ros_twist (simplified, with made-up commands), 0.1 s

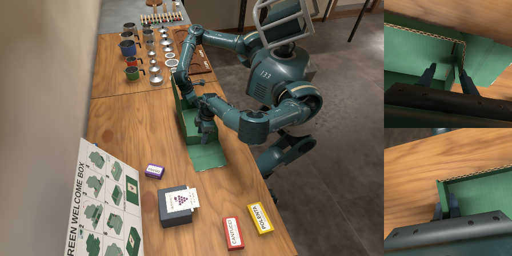R 361 -138 802, -42 -2 -91, -3 100 0, 9. L 397 102 824, 16 0 -99, -1 100 0, 56. Base. Camera 574 838 1685, -12 -67 -73, -98 20 -2

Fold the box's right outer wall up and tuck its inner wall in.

right_twist: {linear: {x: 0.000, y: 0.000, z: 0.000}, angular: {x: 0.00, y: 0.00, z: 0.00}}
right_gripper: {position: 0.005}
left_twist: {linear: {x: -0.083, y: -0.103, z: 0.020}, angular: {x: -0.07, y: 0.40, z: 0.00}}
left_gripper: {position: 0.056}
cmd_vel: {linear: {x: 0.000, y: 0.000}, angular: {z: 0.00}}
